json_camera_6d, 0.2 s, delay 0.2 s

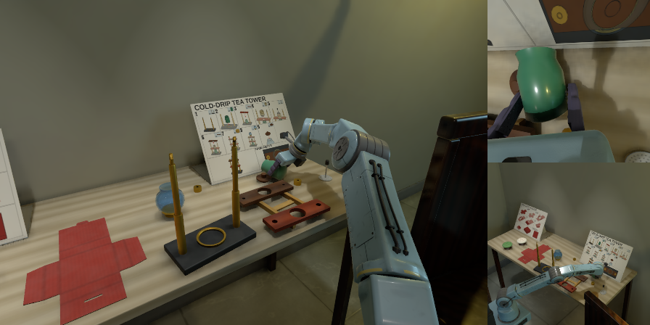R 150 22 1062, -43 65 62, 71 -18 68, 69. Camera 477, -1 -92 -40
{"arm": {"position": [0.150, 0.022, 1.062], "rotation": [-0.552, -0.738, 0.388, 0.714, -0.178, 0.677], "gripper": 0.069}}

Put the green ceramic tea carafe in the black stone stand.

{"arm": {"position": [0.148, 0.023, 1.060], "rotation": [-0.552, -0.738, 0.387, 0.714, -0.179, 0.677], "gripper": 0.063}}
